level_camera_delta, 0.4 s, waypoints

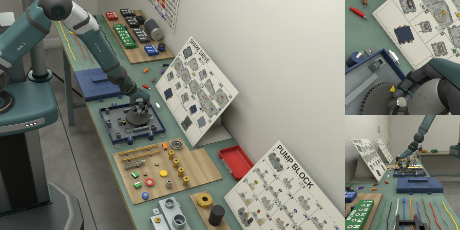R -11 1059 1174, 0 99 -12, 87 6 50, 11, tips 14 35 124, 23 61 125, 6 61 125. Base. Camera 1109, 8 67 74, 99 -12 0

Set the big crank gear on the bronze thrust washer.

R500507500500500500489t502523491i498489496m500488495 B500500500
